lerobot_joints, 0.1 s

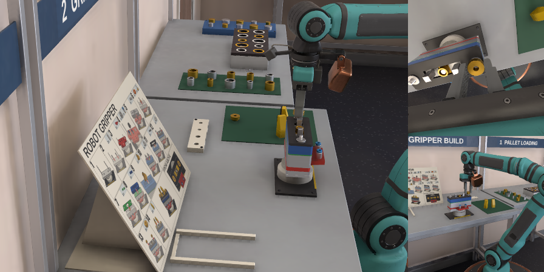R joints -8 -31 119 0 91 -158, 340 40 158, 1 0 -100, -23 -97 0, 27. Camera 729 1506 798, -9 -90 -43, -100 9 3
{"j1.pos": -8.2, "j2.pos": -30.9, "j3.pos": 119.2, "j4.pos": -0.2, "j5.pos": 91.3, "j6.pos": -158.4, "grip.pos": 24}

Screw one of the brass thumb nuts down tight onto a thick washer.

{"j1.pos": -7.9, "j2.pos": -30.9, "j3.pos": 119.3, "j4.pos": 0.1, "j5.pos": 91.4, "j6.pos": -124.7, "grip.pos": 0}
